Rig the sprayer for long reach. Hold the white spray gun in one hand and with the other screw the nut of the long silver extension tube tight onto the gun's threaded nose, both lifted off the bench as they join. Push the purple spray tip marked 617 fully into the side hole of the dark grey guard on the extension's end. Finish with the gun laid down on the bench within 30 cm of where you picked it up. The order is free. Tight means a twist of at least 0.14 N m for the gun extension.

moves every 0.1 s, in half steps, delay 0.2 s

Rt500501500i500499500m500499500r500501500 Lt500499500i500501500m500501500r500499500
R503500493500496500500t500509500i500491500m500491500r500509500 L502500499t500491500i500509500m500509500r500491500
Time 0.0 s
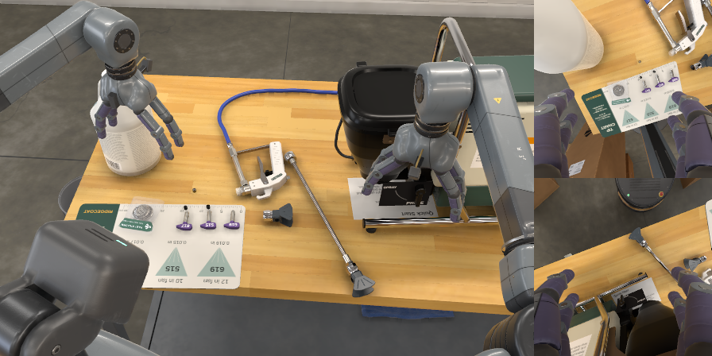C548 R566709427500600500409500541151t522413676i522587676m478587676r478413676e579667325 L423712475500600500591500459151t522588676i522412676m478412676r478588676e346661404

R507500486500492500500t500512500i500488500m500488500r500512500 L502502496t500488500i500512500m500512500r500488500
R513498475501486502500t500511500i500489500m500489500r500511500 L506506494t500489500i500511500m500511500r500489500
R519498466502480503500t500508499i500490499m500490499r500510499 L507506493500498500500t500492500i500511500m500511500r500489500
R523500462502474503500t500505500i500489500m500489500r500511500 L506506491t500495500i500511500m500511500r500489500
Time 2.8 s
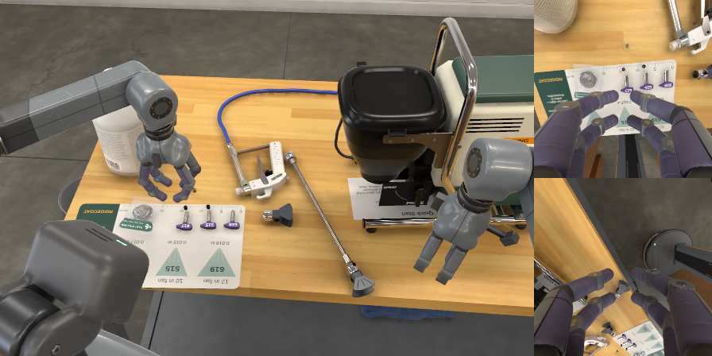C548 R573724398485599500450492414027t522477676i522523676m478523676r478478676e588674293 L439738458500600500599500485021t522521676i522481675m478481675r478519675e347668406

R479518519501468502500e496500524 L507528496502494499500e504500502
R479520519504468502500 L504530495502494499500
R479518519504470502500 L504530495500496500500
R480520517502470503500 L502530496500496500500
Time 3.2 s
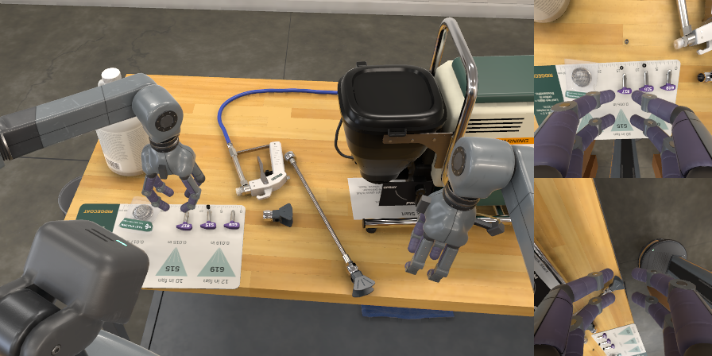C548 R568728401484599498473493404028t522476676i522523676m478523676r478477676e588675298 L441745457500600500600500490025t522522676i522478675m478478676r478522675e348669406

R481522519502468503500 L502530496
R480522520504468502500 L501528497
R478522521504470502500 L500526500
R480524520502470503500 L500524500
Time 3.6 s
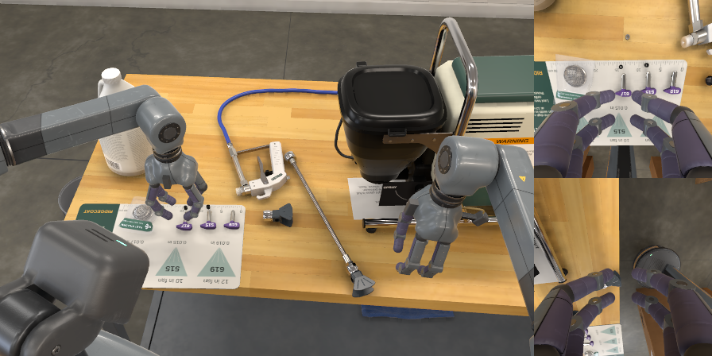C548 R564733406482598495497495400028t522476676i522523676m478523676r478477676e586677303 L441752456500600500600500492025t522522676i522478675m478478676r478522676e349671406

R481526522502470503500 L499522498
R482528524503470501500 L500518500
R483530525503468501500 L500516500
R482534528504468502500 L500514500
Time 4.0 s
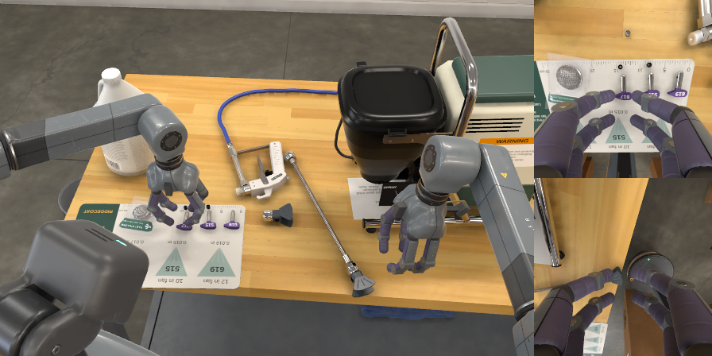C548 R559738410481598493521497402028t522476676i522523676m478523676r478477676e584680309 L441757456500600500600500492025t522522676i522478675m478478676r478522676e349673407

R485538529504470502500 L500514500
R491544527504474502500 L500510500
R500548529501482502500 L499508498
R503544527501490502500
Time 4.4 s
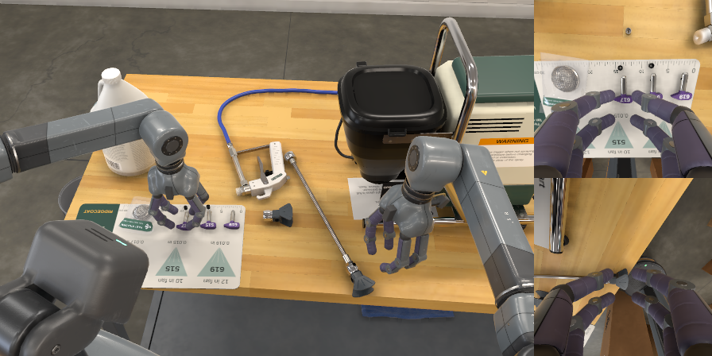C548 R556746417482598490543499410028t522476676i522523676m478523676r478477676e581682317 L441760456500600500600500492025t522522676i522478675m478478676r478522676e350674407

R504534521 L502502499
R505522511502500499500
hold
R502500499
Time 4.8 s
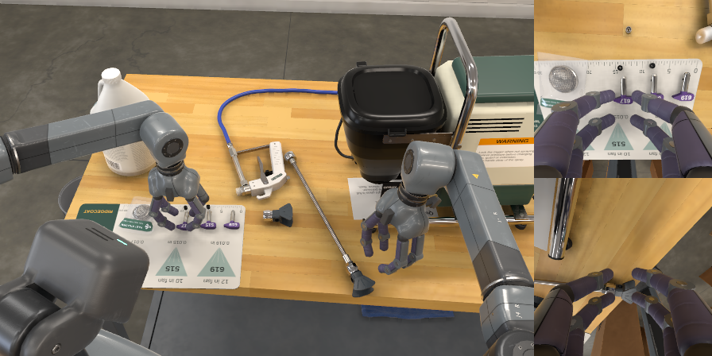C548 R556755422481598489549500413028t522476676i522523676m478523676r478477676e578686323 L442761456500600500600500492025t522522676i522478676m478478676r478522676e350674407

hold
R500500500 Lt500499500
L500508500t500497499i500502499m500502499r500498499
L500520500t500494498i500507498m500507498r500493498
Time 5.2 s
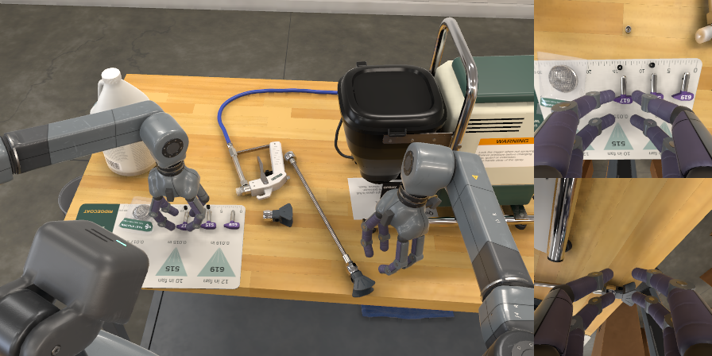C548 R557755422482598490549500413028t522476676i522523676m478523676r478477676e577686323 L442761456500600500600500492025t522522676i522478676m478478676r478522676e350674407

L500526500500498500500t500498500i500502500m500502500r500498500
L500526500t500496499i500505499m500505499r500495499
L499524498t500503501i500497502m500497502r500503502
L499518498r500503501
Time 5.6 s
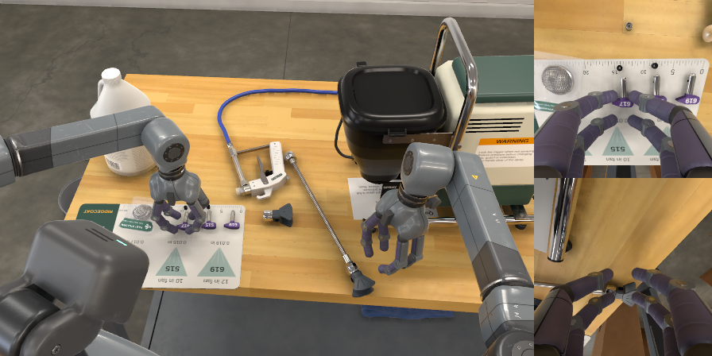C548 R557756422482598490549500413028t522476676i522523676m478523676r478477676e577686323 L442765456500600500600500493017t522518675i522482675m478482675r478518675e350675407

L500508500
L500506500t500497501i500503501m500503501r500497501
hold
Li500504500m500504500
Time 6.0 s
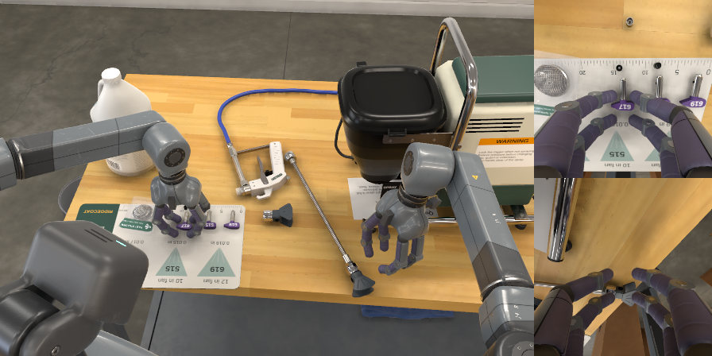C548 R557755422482598490549500413028t522476676i522523676m478523676r478477676e577686323 L442768456500600500600500493019t522519675i522481675m478481675r478519675e351676407

Lt500495500i500506500m500506500r500494500
Lt500495500i500506500
Lt500495500i500505500m500506500r500494500
Lt500495500i500506500m500506500r500494500
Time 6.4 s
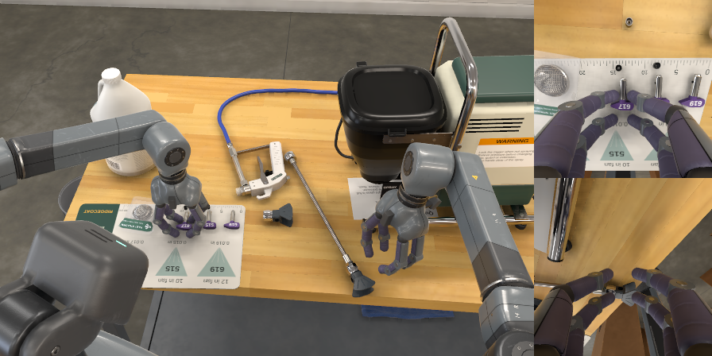C548 R557755422482598490549500413028t522476676i522523676m478523676r478477676e577686323 L442767456500600500600500493009t522514676i522485676m478484676r478516676e351676407

Lt500500499i500501499m500506499r500493499
Lt500500499m500506499r500493499
Lt500498499i500503499m500502499r500497499
Lt500493498i500508498m500504498r500496498
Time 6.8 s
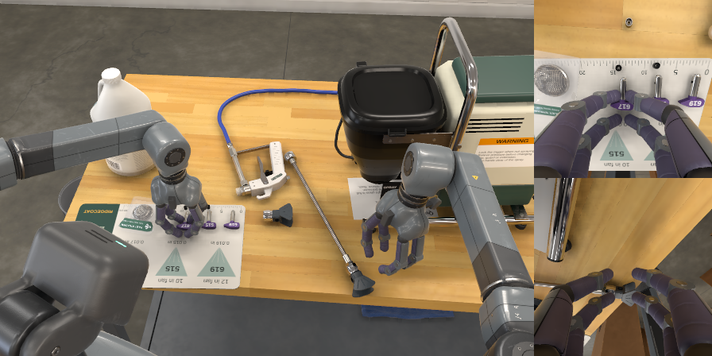C548 R557755422482598490549500413028t522476676i522523676m478523676r478477676e577686323 L442767456500600500600500493006t522512676i522487676m478491676r478511676e351676407

Lt500491497i500513495m500508496r500492496
Lt500490496i500515494m500511495r500488494
Lt500491497i500513495m500509496r500490496
Lt500494498i500509497m500505498r500494498
